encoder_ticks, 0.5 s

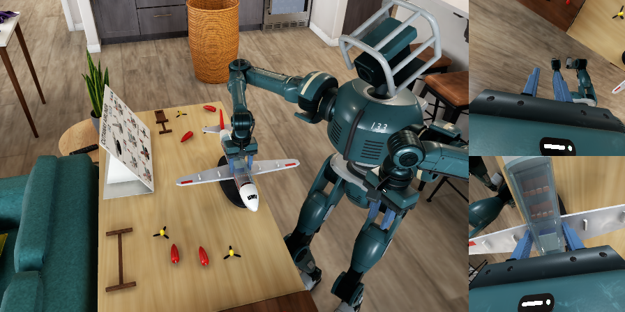R joints 82 85 -89 134 -96 85 -10, 306 -322 128, 0 0 -100, 86 -51 1, 57. L joints 135 49 -108 103 -59 100 -143, 404 230 377, 1 0 -100, -26 -96 0, 29. Torso joints 375. Base. Camera 1077 421 1069, -54 -55 -64, -71 70 1
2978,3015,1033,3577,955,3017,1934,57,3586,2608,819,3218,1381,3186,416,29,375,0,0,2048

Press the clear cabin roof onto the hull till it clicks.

2963,3012,1024,3573,937,3002,1936,46,3586,2608,818,3218,1381,3186,416,29,375,0,0,2048
